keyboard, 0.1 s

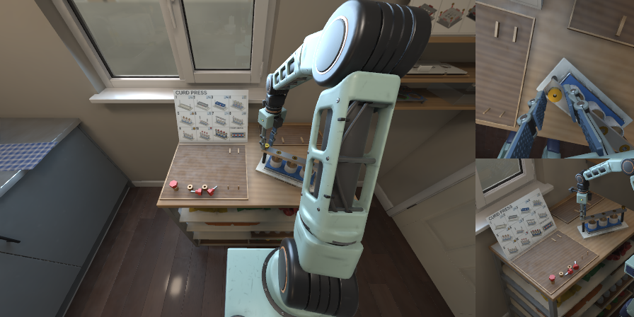R 139 523 546, 1 100 1, 87 -1 49, 35. Base. Camera 1562, 0 76 65, 100 0 0

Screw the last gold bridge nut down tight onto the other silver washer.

> s1 q12
